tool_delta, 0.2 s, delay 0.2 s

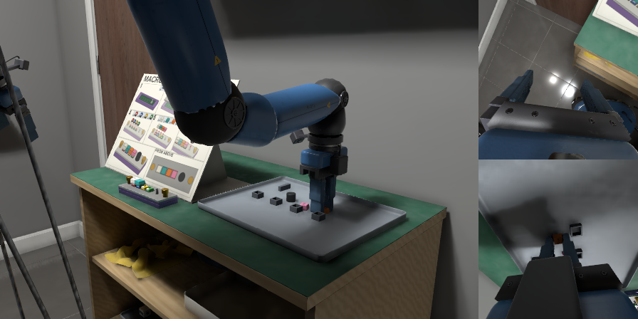R 170 311 806, 0 100 1, -74 0 -67, 21. L -544 181 994, 0 88 47, 87 24 -43, 94. Camera 329, 0 25 97, 100 0 0

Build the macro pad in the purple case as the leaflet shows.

R500501492500500500479 L500500500
